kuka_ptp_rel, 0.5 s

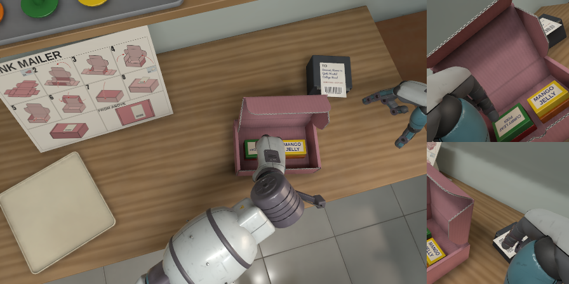R joints 109 65 -67 102 86 -65 30, 771 -295 201, -9 28 -96, 98 22 -3, 79, tips 21 -10 153, 21 126 154, 8 55 93. L joints 106 36 -71 110 49 -79 51, 769 21 126, 6 2 -100, -95 31 -5, 32, tips 21 -21 153, 21 -93 155, 9 -54 93. Torso joints 384. Camera 619 225 1007, 26 -10 -96, -29 -96 2

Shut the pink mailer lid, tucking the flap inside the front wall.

R: PTP_REL {A1 5.05, A2 -15.19, A3 -2.58, A4 -26.29, A5 1.18, A6 -10.33, A7 16.57}
R: GRIP(79.6)
L: PTP_REL {A1 -1.99, A2 7.33, A3 -3.95, A4 14.27, A5 -11.55, A6 12.44, A7 -16.34}
L: GRIP(6.2)
L: SET_thumb({thumb_x 0.4, thumb_y -14.6, thumb_z 0.1})
L: SET_index({index_x 1.3, index_y 11.9, index_z 0.0})
